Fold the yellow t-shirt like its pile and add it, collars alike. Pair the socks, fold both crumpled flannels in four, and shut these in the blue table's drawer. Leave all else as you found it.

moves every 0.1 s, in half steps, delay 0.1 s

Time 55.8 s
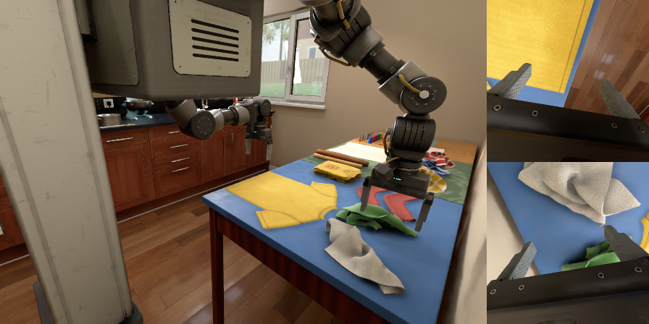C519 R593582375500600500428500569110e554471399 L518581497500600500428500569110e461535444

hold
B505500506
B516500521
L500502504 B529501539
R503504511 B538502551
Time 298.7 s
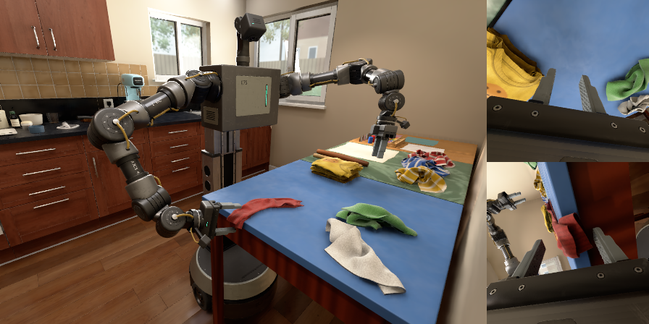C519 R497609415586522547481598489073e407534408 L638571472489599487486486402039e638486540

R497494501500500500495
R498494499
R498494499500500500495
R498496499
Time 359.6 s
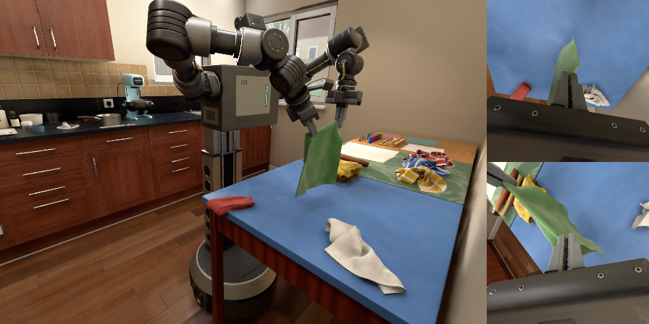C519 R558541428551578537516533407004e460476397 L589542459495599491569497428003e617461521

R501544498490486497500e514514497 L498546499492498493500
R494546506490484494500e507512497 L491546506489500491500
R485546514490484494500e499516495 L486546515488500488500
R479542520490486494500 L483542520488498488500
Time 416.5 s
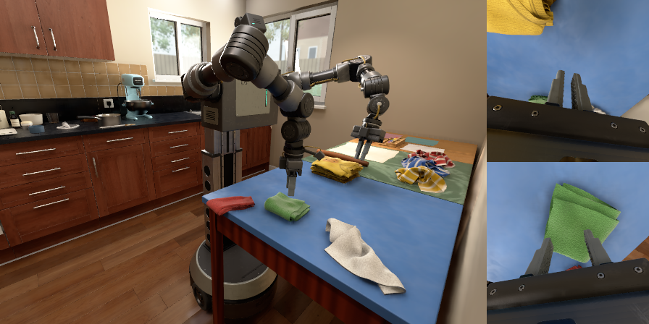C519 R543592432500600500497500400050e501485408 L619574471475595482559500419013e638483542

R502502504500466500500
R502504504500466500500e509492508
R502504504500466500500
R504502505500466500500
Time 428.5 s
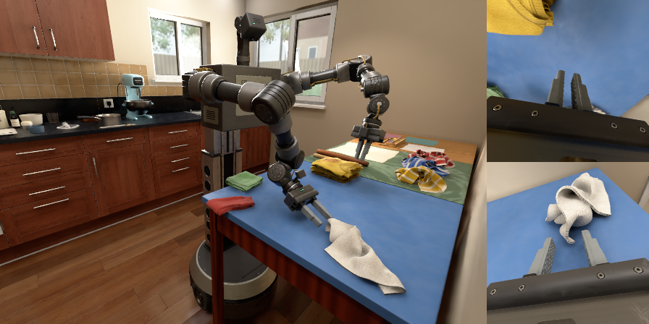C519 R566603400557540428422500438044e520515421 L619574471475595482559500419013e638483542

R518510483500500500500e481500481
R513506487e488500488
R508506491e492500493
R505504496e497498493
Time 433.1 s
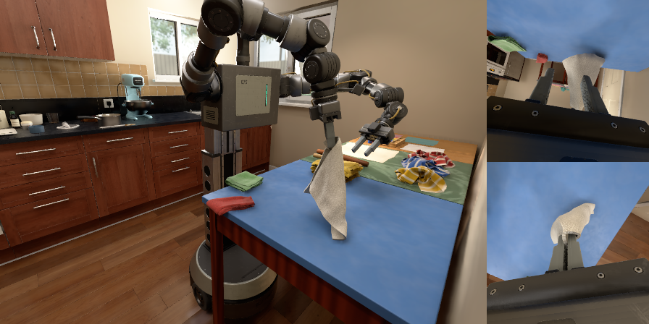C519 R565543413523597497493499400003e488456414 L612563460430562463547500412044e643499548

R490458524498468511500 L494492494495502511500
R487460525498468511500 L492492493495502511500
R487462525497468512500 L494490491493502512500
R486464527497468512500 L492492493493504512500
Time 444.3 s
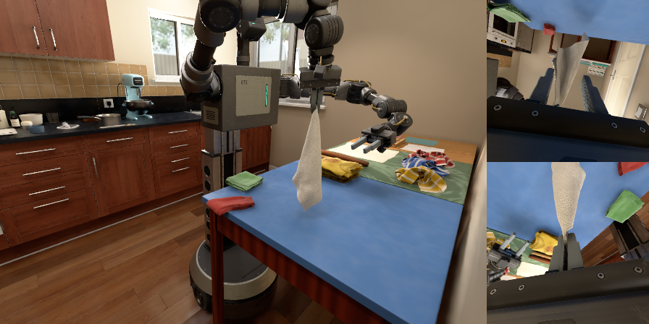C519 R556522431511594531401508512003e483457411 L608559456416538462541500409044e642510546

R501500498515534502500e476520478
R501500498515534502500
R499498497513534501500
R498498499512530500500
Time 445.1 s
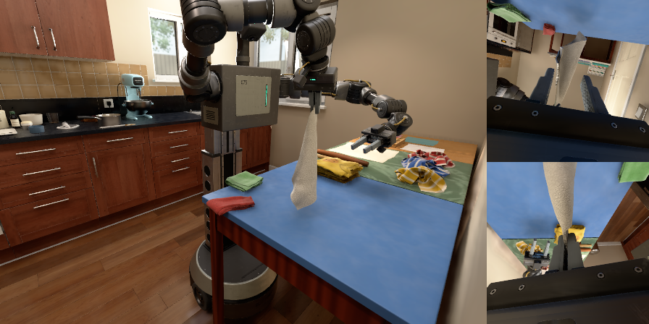C519 R556522431524589540413501550003e475465404 L608559455416538462541500409044e642510546

R500500500502504501500
hold
hold
hold
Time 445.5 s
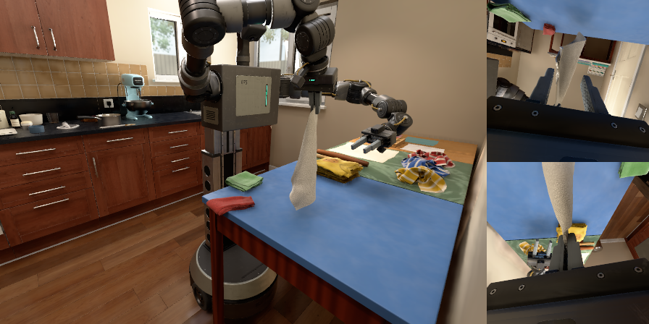C519 R556522431524588540415500552003e475466404 L608559456416538462541500409044e642510546

hold
hold
hold
hold
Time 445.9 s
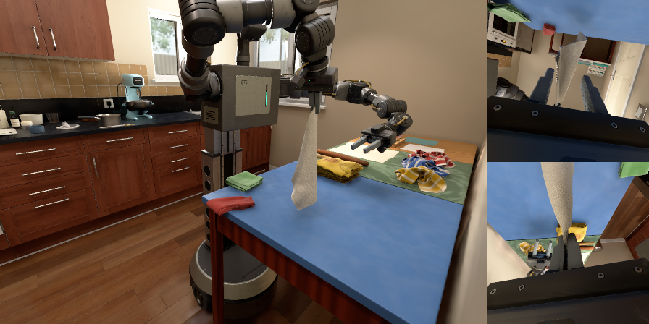C519 R556522430524588540415500552003e475466404 L608559456416538462541500409044e642510546

R499498502
R501498503
hold
hold
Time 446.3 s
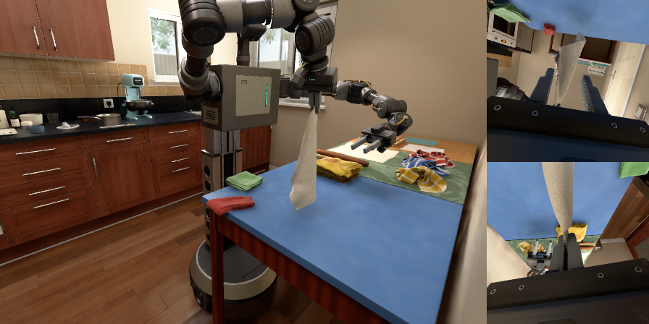C519 R557522431524588540415500552003e475466404 L608559456416538462541500409044e642510546

hold
hold
hold
hold
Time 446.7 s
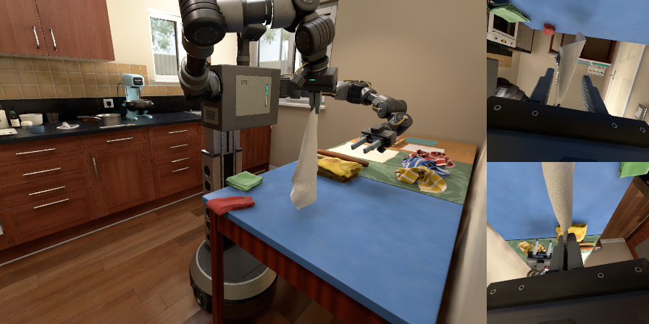C519 R557522431524588540415500552003e475466404 L608559456416538462541500409044e642510546

hold
hold
hold
hold
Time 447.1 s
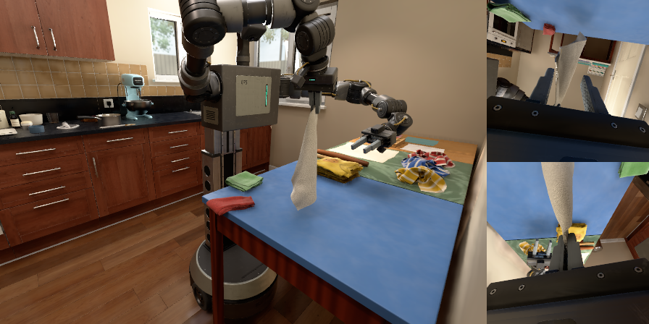C519 R557522431524588540415500552003e475466404 L608559456416538462541500409044e642510546

hold
hold
hold
hold
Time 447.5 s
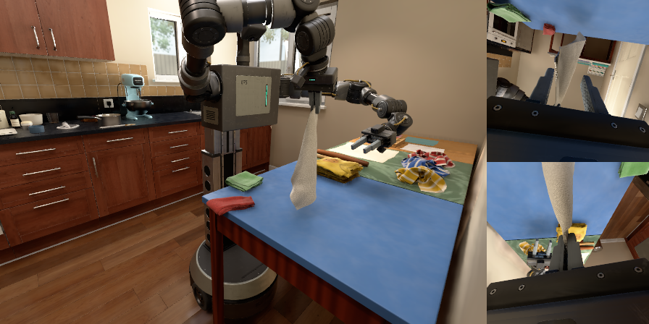C519 R557522431524588540415500552003e475466404 L608559456416538462541500409044e642510546

hold
hold
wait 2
L490504494501502503500
L479510485500506504500
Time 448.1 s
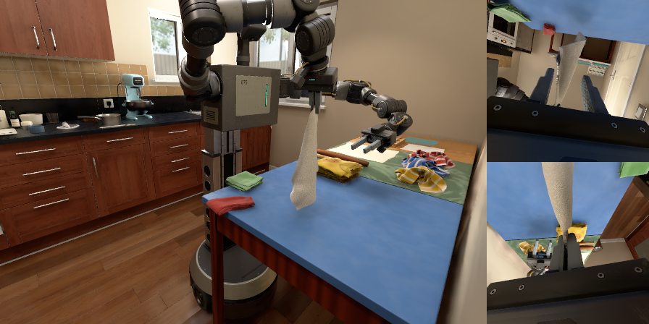C519 R557522431524588540415500552003e475466404 L608559456416538462541500409044e642510546

L466518475498510508500
L457522467497512510500
L451524466497512510500
L447522468497512510500
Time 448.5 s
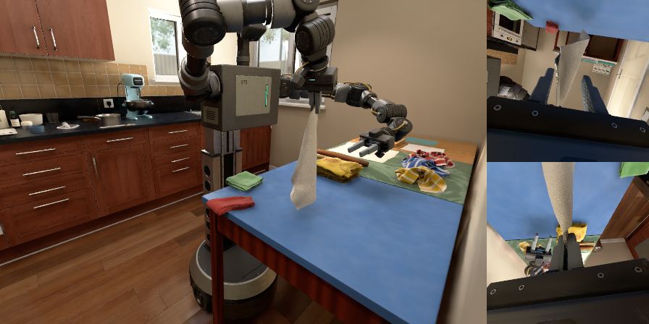C519 R557522431524588540415500552003e475466404 L601562450411532467535501406044e638515536

L449520472497512510500
L447520475497512510500
L447520475497512510500
L446520477497512510500
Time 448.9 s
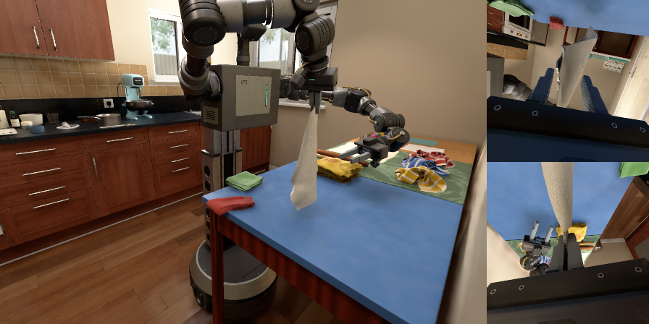C519 R557522431524588540415500552003e475466404 L591566445407526474527501404044e633521527

L443518482498510508500
L440516487498510508500
L444512492499508506500
L452512494499508506500
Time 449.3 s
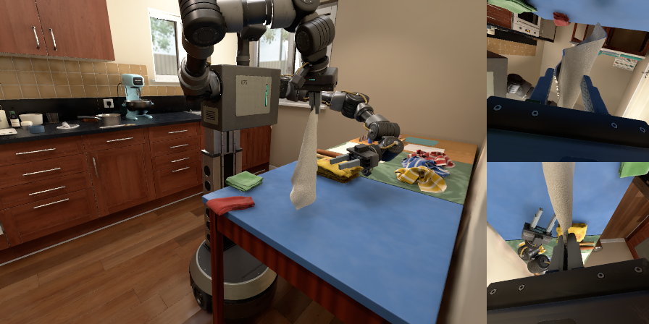C519 R557522431524588540415500552003e475466404 L580570442404520481520500402044e628526520

L464508497
L472506500499504502500
L484502500499502502500
hold
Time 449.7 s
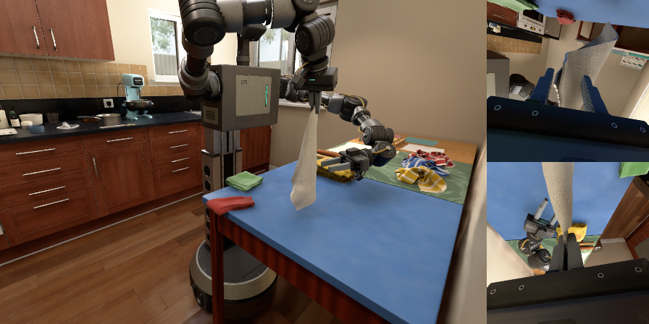C519 R557522431524588540415500552003e475466404 L573571441403518484516500401044e626528518

hold
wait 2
L495500501
L488502500
L481504500
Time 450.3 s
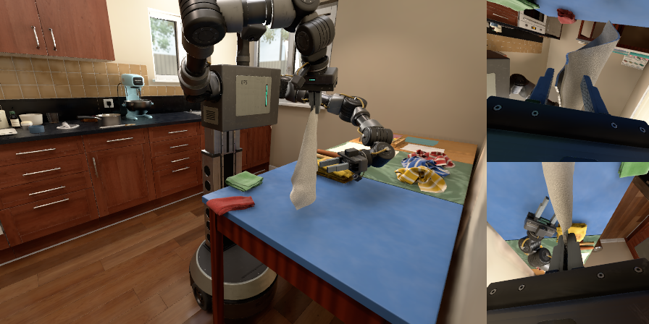C519 R557522431524588540415500552003e475466404 L572571441403517484516500401044e626528519

L475506499
L472506500
L472506500
L475506499
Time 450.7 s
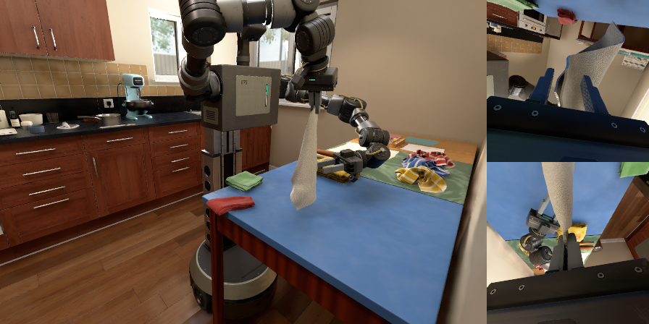C519 R557522431524588540415500552003e475466404 L567573441403517484516500401044e625530518

L478506501
L484504500
L488502500
hold
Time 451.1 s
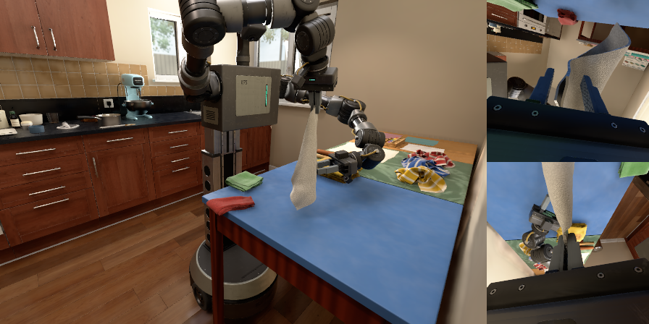C519 R557522431524588540415500552003e475466404 L564574441403517484516500401044e625531518

L497500501
hold
hold
L496500500500498500460
L492500498501498498460
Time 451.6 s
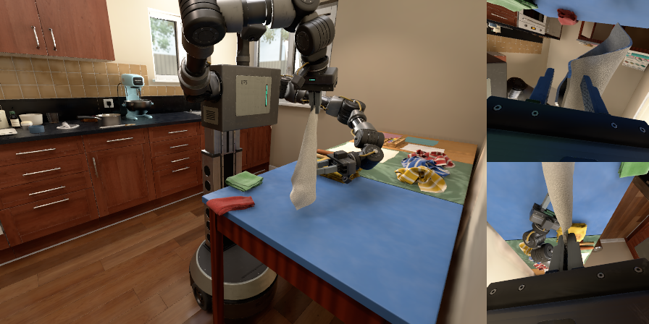C519 R557522431524588540415500552003e475466404 L563574441403517484516500401044e625532518

L494500499501500498460
L498500499500500500471
hold
hold
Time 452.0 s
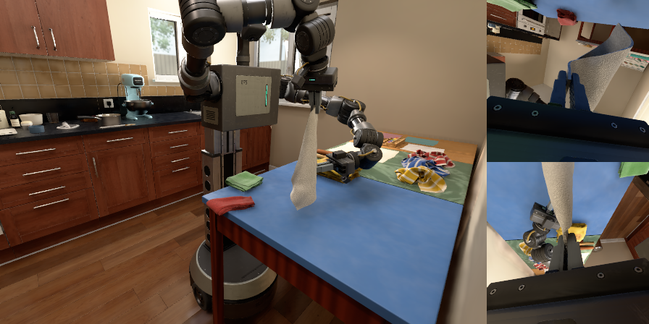C519 R556522431524588540415500552003e475466404 L562574440403518484517500401003e625532518

hold
hold
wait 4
R498500499504502498500 L506496506500498496500
R499500497505504496500 L513492510503494490500
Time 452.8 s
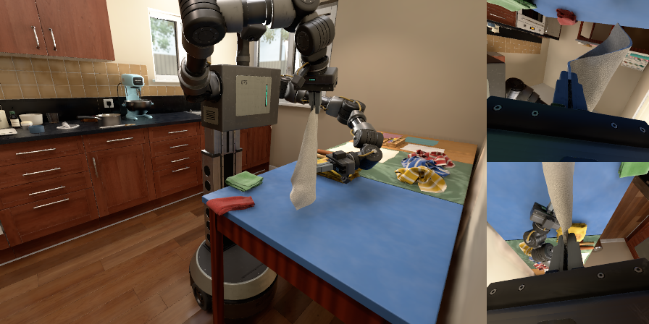C519 R557522431525588541415500552003e475466404 L562574441403518483517500401003e625531519

R498500496510506492500 L524488515505488484500e535464535
R498500496513506489500 L528484519507486481500
R497500493516506489500 L531482521506484478500
R497502493516506489500 L530482520507484476500
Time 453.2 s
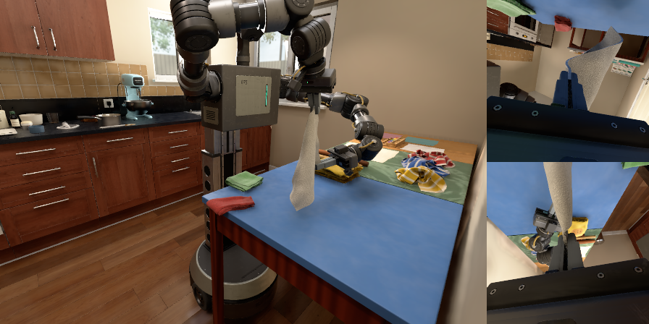C519 R556522430532583546417501555003e470471400 L567571444408531476526501403003e632524526

R499502495516508489500 L531482519507484476500
R499504495516508489500 L531480519507484476500
R497504493515508490500 L528478519507484476500
R497504493515506490500 L525478517507484476500
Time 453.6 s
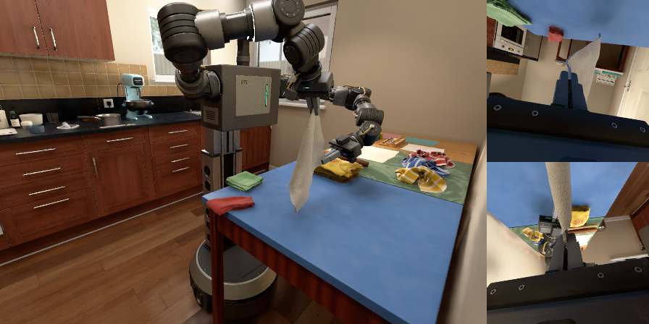C519 R556523428540575553420501559003e464479397 L573567448417546468537501407003e637515534

R497504493516506489500 L523478516509486477500
R497504493518506485500 L524478519511488478500
R495506492518508485500 L523478521513488478500
R495508492518508485500 L523476521515488476500
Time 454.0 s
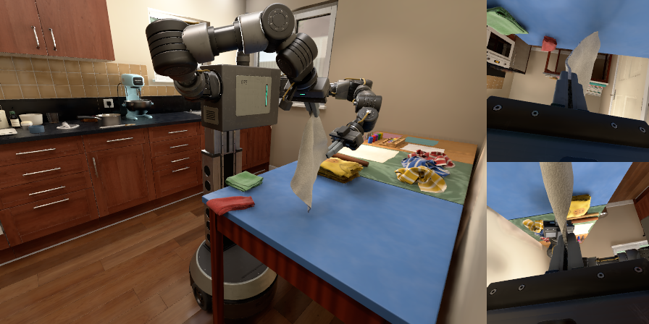C519 R555524427548565559422500563003e457487394 L578563451428560464545501411003e640506538

R495508492518508485500 L521474520515488476500
R495510492518506483500 L521474520513488478500
R495510492518506483500 L519474519513488478500
R497512493518506485500 L518472516513488478500
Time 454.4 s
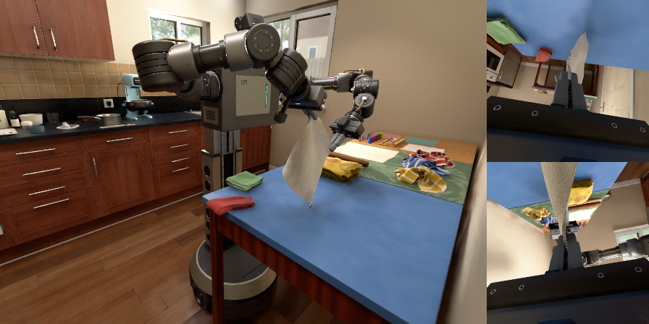C519 R554526426557552564425501566003e450497392 L582558455442573465552501415003e640495540

R497512493518508485500 L514472511515488476500
R497512493518508485500 L513472510515488476500
R495514492517506484500 L509472508515490476500
R497514493517504484500 L506470506515490479500e472438473
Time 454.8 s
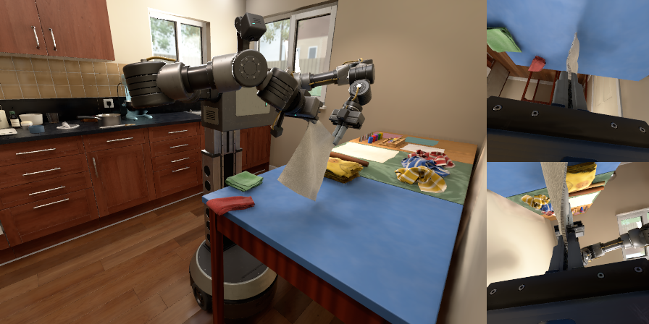C519 R554529424564538567428500569003e444507392 L585553457457585469559500419003e637484537

R499514495517504484500 L507470504518490478500e466434468
R499516495517506484500 L507470504520490479500e461436465
R497518493515506483500 L507468504520492479500
R497518493515506483500 L505468503518492478500
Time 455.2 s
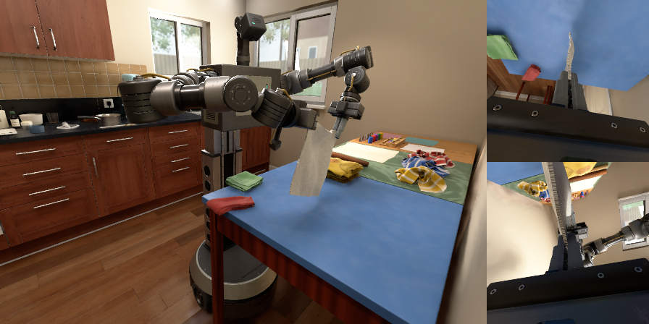C519 R553532423569524568430500571003e440516393 L586547458471593477564501423003e629472531

R497518493515504483500 L507466504518492478500
R499518495515504486500 L507468504518492478500
R500518496513504487500e489532507 L508470502516492482500
R499516497512504488500 L506474501514492485500
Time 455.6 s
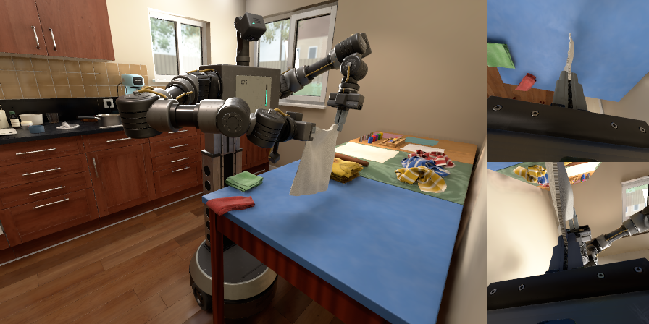C519 R553535422573510568432500573003e437523395 L587540458485598487568500426003e620462525

R499512497510504492500 L503480502512494488500
R501508498506504494500 L502484501508496491500
hold
R500502500501500498500 L502496501
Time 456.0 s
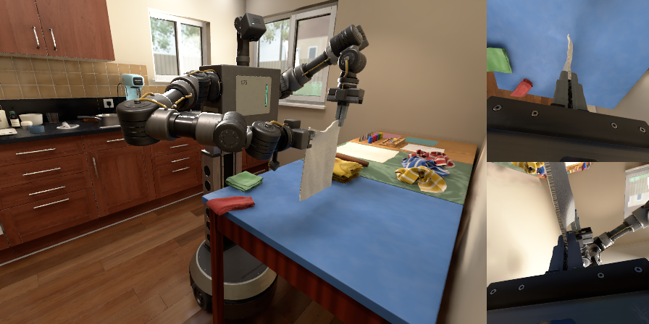C519 R553537421574504567433500574003e436527396 L588537458492599493570500429003e615458522

hold
hold
hold
hold
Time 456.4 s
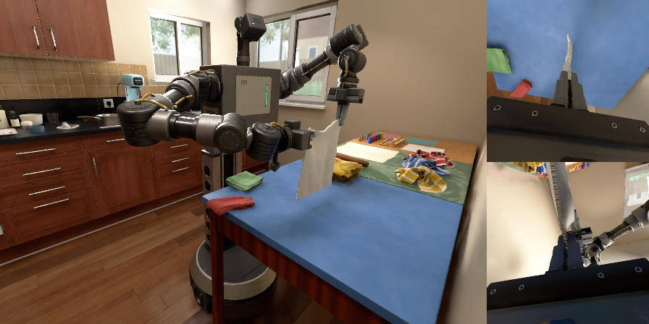C519 R553537421574504567433500574003e436527396 L588537459492599493570500428003e615458522

hold
hold
hold
hold
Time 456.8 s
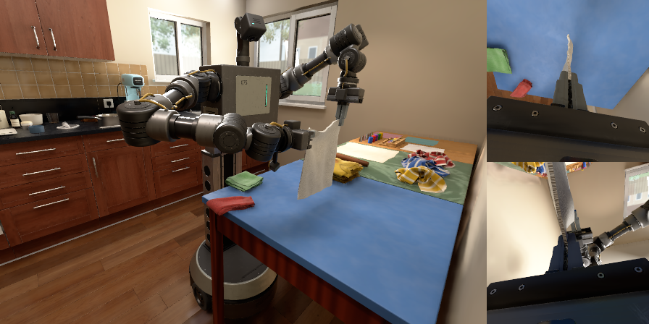C519 R553537421574504567433500574003e436527396 L588537459492599493570500428003e615458522

hold
hold
hold
hold
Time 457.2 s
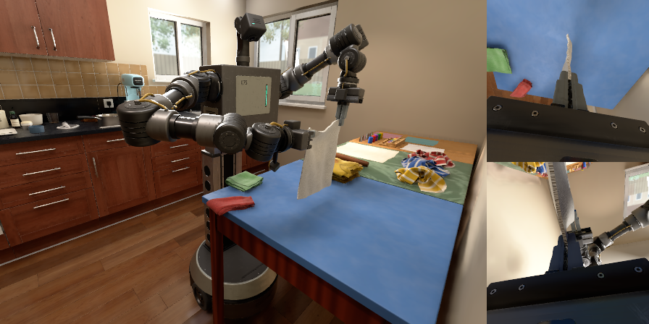C519 R553537421574504567433500574003e436527396 L588537459492599493570500428003e615458522

hold
R500510500 L499510502
R499522502501502498500 L501520503
R499534502504502498500 L501534503501500498500
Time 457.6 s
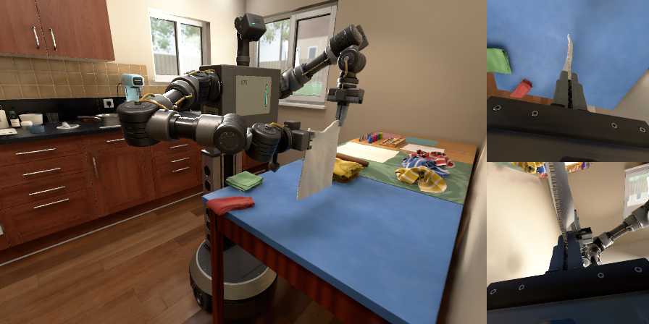C519 R553539422574503567433500574003e436528396 L588539459492599493570500428003e616459521

R496540502 L500540504
R495544504502500497500 L496544507
R491542506501500498500 L493542508
R488538512 L488538512e508516495
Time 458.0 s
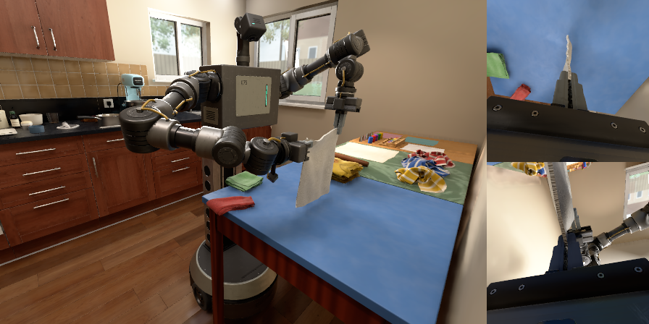C519 R552547422574501567433500574003e436533397 L587547460493599493570500428003e618464520

R483534516498500503500 L482534517
R477532523495500504500 L477532523
R472530527495500504500 L472530527
R469530528495500504500 L471530529
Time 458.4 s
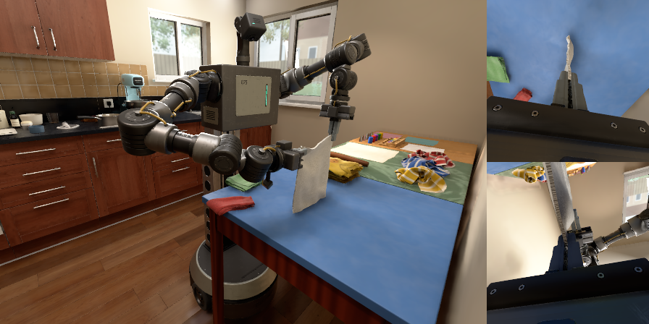C519 R548554426574504567433500574003e432533398 L583554464493599493570500428003e619467519

R469530528497500505500 L471528529
R469530528497500505500 L471530529
R472530527499502506500 L472530527
R473530526499502506500 L473528526
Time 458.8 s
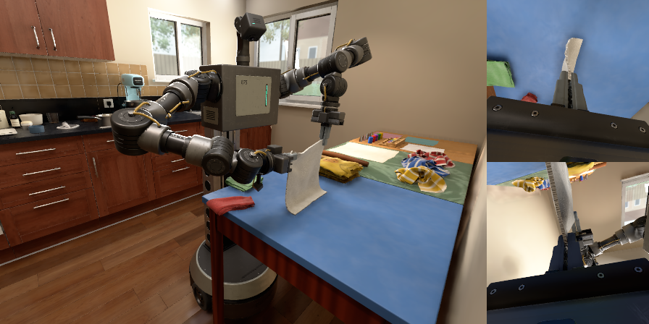C519 R542560432574507567433499574003e427534400 L578560469493599493570500428003e621470518

R473528526499502506500 L473528526
R473528526499500506500 L473528526
R473530526499500506500 L473530526
R473528526499500506500e484494504 L473530526
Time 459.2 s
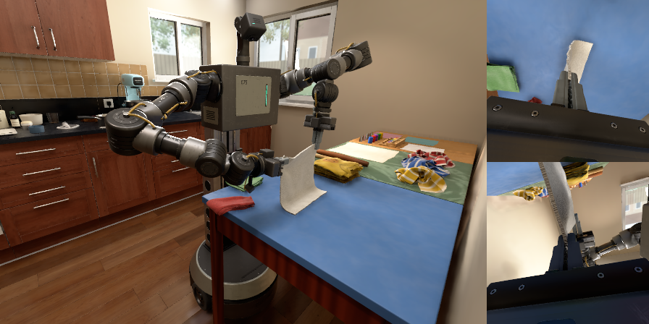C519 R537565437574511567433497574003e423534401 L572565474493599493570500428003e621474516

R473528526499500506500 L473528526
R473528526499500506500 L472528527e490508485
R472528527499500506500 L472528527e490512482
R472528527499502506500 L472526527
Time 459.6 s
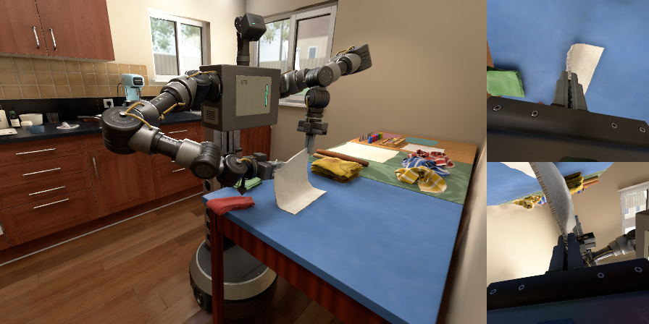C519 R531571442573515567433495574003e419534402 L567571479493599493570500428003e619477513

R473526526499502506500 L472526527
R472528527499500506500 L473528528
R472526527500500507500 L473526528
R474524524500500507500 L476522525
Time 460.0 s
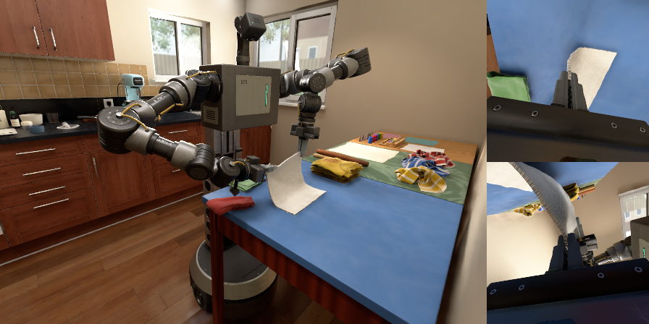C519 R526576447573518566434493575003e416534404 L562576485493599493570500428003e618481510

R479520520499502506500 L479520520
R483514516 L483516516
R488510512 L488510512
R494506506501500503500
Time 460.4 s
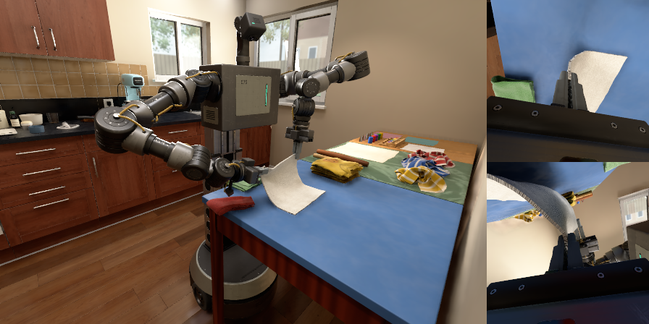C519 R522580450573520565435492575003e413534405 L558580488493599493570500428003e616484507

L498502503
hold
hold
hold
R501500498502502504500 L501502498502498501500
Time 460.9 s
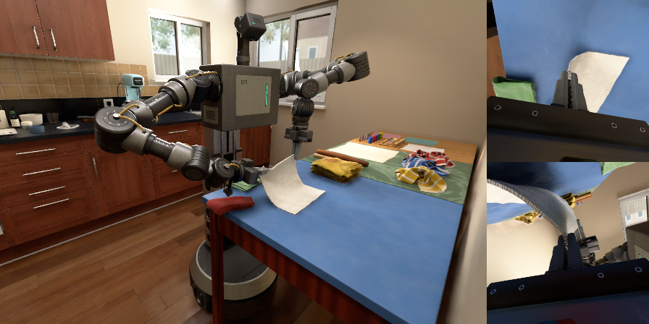C519 R522580451573521566435491575003e413534405 L558580488493599493570500428003e616484506

R502502497506506509500 L504504498504498505500
R506506494512510514500 L505506496506500509500
R510508492515512518500 L508506495510500511500
R511508490518512520500 L509508494512500512500
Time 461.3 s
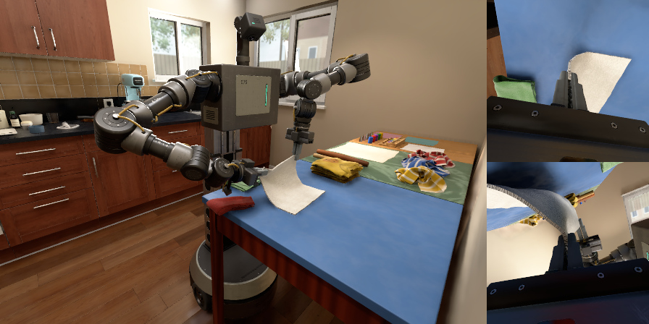C519 R523581450574522563440481577003e413535406 L558581488488599497570506428003e619486509

R511508490518512520500 L510508495512498512500
R512510488517514522500 L509510494511498513500
R512510488517514522500 L509508494511500513500
R512508488517514522500 L511508493512500512500
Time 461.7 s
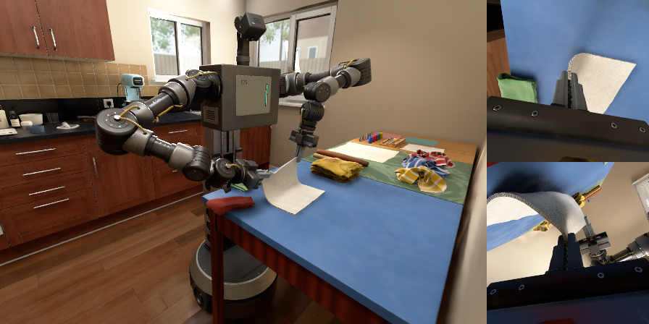C519 R525583448576526560451463579003e414536405 L560583486480598505569518430003e623490512

R512508488518512520500 L512510491512500512500
R512510488518514520500 L512510491512500512500
R512510488516514519500 L512510491510500511500
R513510489516514519500 L512510491510500511500
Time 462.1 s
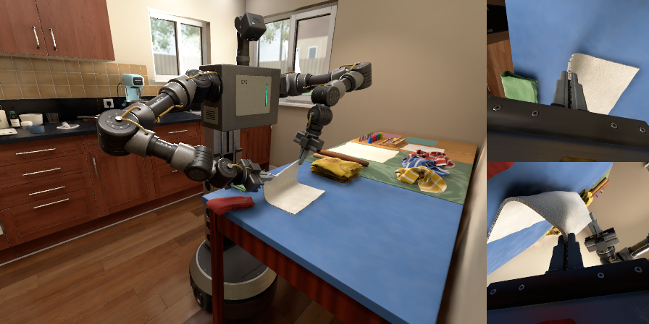C519 R528585445578529556464448577003e415536405 L563585484472595512567528431003e624494514

R514508488516514519500 L512510491512500512500
R515510486518516520500 L513510489512500512500
R514510485518516520500 L514508488510500511500
R515510486516516519500e511498493 L514510488510500511500e497508493
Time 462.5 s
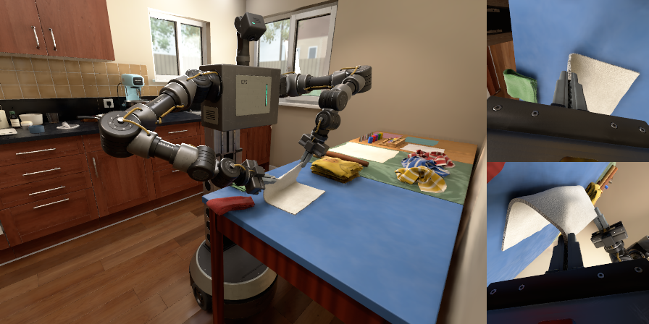C519 R531587443579533552479435573003e417537405 L565587482465592519565538434003e625497514

R515508486516516519500 L514510488512500512500
R515508486516516519500 L514510488512500512500
R515510486518516520500 L515510486512500512500
R517510484516516519500 L517512487510500511500
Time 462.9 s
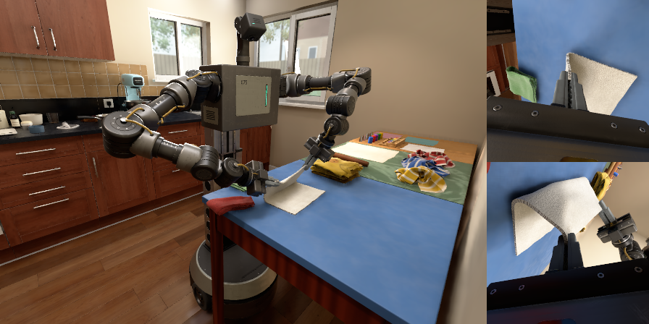C519 R534588440579538548496425567003e419537404 L568589480458587526561548437003e624499512

R518512483516516519500 L517512487510500511500
R518514483516516519500 L517512487510500511500
R518514485519516519500 L518512485512500512500
R517514484519516519500 L519514484510500511500
